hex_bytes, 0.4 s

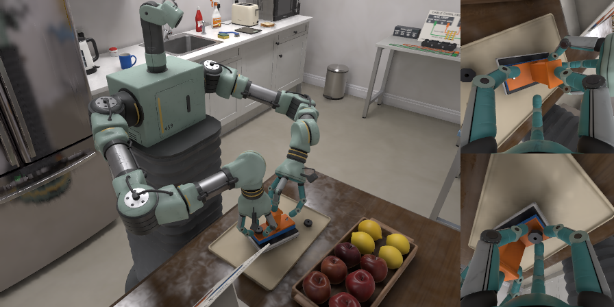R 75 730 714, 12 99 7, -84 6 54, 30, tips 0 -26 146, 18 10 145, -17 14 146. L 143 696 768, -33 77 -54, -44 -63 -64, 64, tips 0 40 146, 35 -20 147, -34 -20 147. Base. Camera 798, 0 55 84, 100 1 0

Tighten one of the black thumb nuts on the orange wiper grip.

8047FD7FB7D57E1666BFE80080C8008108078007ED7EE800800800800800800800A80800800800800800800800800800800800800
